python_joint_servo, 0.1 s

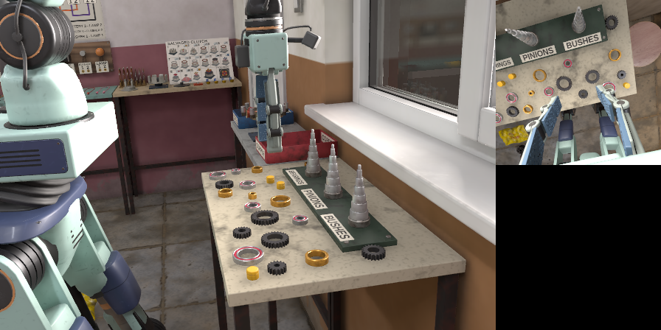R joints 0 18 2 124 -1 38 -7, 417 14 991, 0 0 -100, 16 -99 0, 71. Torso joints 420. Base. Camera 386 -831 1206, -1 95 -30, 100 -1 -6
arm.servo_j([-0.005, 0.319, 0.033, 2.159, -0.013, 0.666, -0.117])
arm.gripper.move(0.071)
torso.move(0.420)
base.move(0.000, 0.000, 0.000)

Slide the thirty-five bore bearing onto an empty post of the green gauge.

arm.servo_j([0.063, 0.370, 0.019, 2.228, -0.012, 0.544, -0.198])
